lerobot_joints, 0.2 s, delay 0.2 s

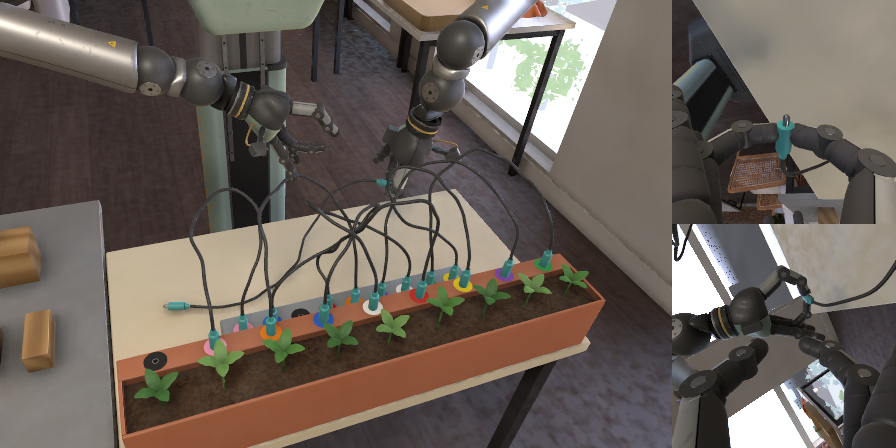R joints 82 54 -115 137 -2 -16 -96, 393 37 213, 25 86 -44, -38 -33 -86, 27, tips 0 -24 145, 23 101 131, 0 21 146, -23 101 131. L joints 87 48 -103 114 -69 6 -50, 417 169 94, -17 -22 -96, 90 -43 -6, 6, tips 0 14 128, 23 -89 140, 0 -10 130, -23 -84 143. Torso joints 751. Base. Camera 1162 -278 711, -70 32 -64, 36 93 7
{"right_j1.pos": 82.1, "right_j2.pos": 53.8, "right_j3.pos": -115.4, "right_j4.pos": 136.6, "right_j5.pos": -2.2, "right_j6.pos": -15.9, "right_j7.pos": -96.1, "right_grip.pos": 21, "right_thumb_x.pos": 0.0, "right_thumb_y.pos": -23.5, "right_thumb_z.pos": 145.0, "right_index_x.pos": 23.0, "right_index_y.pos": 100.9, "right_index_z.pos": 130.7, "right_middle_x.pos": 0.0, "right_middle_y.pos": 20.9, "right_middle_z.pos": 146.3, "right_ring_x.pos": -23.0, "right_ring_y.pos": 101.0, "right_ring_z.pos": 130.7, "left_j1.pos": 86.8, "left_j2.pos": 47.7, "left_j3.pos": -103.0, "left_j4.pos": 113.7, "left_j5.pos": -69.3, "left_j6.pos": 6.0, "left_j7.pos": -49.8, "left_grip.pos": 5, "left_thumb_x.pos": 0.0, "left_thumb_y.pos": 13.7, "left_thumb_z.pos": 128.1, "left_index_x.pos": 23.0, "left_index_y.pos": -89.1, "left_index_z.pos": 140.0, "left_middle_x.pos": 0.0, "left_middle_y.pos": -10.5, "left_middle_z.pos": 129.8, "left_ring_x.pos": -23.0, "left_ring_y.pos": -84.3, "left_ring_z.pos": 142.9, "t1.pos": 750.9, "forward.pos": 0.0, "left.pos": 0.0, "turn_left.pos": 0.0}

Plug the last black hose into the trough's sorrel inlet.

{"right_j1.pos": 79.6, "right_j2.pos": 50.2, "right_j3.pos": -115.1, "right_j4.pos": 134.0, "right_j5.pos": -0.6, "right_j6.pos": -17.3, "right_j7.pos": -97.2, "right_grip.pos": 21, "right_thumb_x.pos": 0.0, "right_thumb_y.pos": -23.4, "right_thumb_z.pos": 145.1, "right_index_x.pos": 23.0, "right_index_y.pos": 103.0, "right_index_z.pos": 128.7, "right_middle_x.pos": 0.0, "right_middle_y.pos": 21.3, "right_middle_z.pos": 146.4, "right_ring_x.pos": -23.0, "right_ring_y.pos": 102.9, "right_ring_z.pos": 128.8, "left_j1.pos": 89.5, "left_j2.pos": 43.0, "left_j3.pos": -100.1, "left_j4.pos": 109.7, "left_j5.pos": -71.4, "left_j6.pos": 19.2, "left_j7.pos": -62.9, "left_grip.pos": 0, "left_thumb_x.pos": 0.0, "left_thumb_y.pos": -3.3, "left_thumb_z.pos": 117.3, "left_index_x.pos": 23.0, "left_index_y.pos": -89.2, "left_index_z.pos": 140.0, "left_middle_x.pos": 0.0, "left_middle_y.pos": 16.6, "left_middle_z.pos": 109.7, "left_ring_x.pos": -23.0, "left_ring_y.pos": -88.0, "left_ring_z.pos": 139.9, "t1.pos": 750.9, "forward.pos": 0.1, "left.pos": -0.1, "turn_left.pos": 0.0}
